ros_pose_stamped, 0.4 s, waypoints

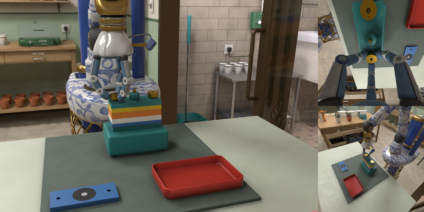R 453 -34 156, 0 0 -100, 83 -55 0, 26, tips 0 -21 147, 19 11 147, -17 11 146. Base. Camera 1204 -159 365, -91 29 -30, 30 95 1
pose: {position: {x: 0.4533, y: -0.0336, z: 0.1563}, orientation: {x: -0.881, y: -0.473, z: -0.002, w: 0.001}}
gripper: {position: 0.0261}
thumb: {thumb_x: 0.0000, thumb_y: -0.0206, thumb_z: 0.1466}
index: {index_x: 0.0193, index_y: 0.0109, index_z: 0.1466}
middle: {middle_x: -0.0169, middle_y: 0.0113, middle_z: 0.1463}
base: {forward: 0.0000, left: 0.0000, turn_left: 0.000}

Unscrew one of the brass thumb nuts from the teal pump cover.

pose: {position: {x: 0.4534, y: -0.0339, z: 0.1558}, orientation: {x: -1.000, y: -0.011, z: -0.004, w: 0.004}}
gripper: {position: 0.0316}
thumb: {thumb_x: 0.0000, thumb_y: -0.0237, thumb_z: 0.1467}
index: {index_x: 0.0199, index_y: 0.0118, index_z: 0.1464}
middle: {middle_x: -0.0197, middle_y: 0.0128, middle_z: 0.1465}
base: {forward: 0.0001, left: 0.0002, turn_left: 0.000}
